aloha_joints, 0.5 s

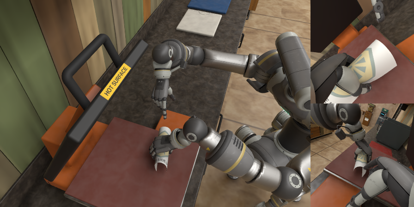R joints 131 41 -56 79 104 -86 4, 757 -148 202, -24 25 -94, 71 70 1, 61, tips 13 -11 103, 13 89 104, 5 37 63, -8 34 56, -18 33 50. L joints 132 15 -69 70 71 -75 18, 840 -25 125, 0 0 -100, -82 57 1, 25, tips 13 -20 104, 18 -58 105, 4 -58 105, -10 -59 102, -23 -60 92. Torso joints 80. Camera 1052 384 892, -27 -61 -74, -92 40 1
[2.299, 0.263, -1.199, 1.216, 1.244, -1.313, 0.313, 0.31, 0.013, -0.020, 0.104, 0.018, -0.058, 0.105, 0.004, -0.058, 0.105, -0.010, -0.059, 0.102, -0.023, -0.060, 0.092, 2.282, 0.724, -0.982, 1.387, 1.818, -1.501, 0.065, 0.75, 0.013, -0.011, 0.103, 0.013, 0.089, 0.104, 0.005, 0.037, 0.063, -0.008, 0.034, 0.056, -0.018, 0.033, 0.050, 0.080]

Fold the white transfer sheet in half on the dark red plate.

[2.304, 0.260, -1.196, 1.211, 1.246, -1.319, 0.310, 0.15, 0.014, -0.033, 0.102, 0.017, -0.053, 0.104, 0.004, -0.055, 0.104, -0.010, -0.052, 0.102, -0.023, -0.054, 0.092, 2.281, 0.724, -0.982, 1.387, 1.818, -1.501, 0.065, 0.76, 0.013, -0.011, 0.103, 0.013, 0.090, 0.103, 0.005, 0.037, 0.062, -0.009, 0.033, 0.056, -0.018, 0.033, 0.050, 0.080]
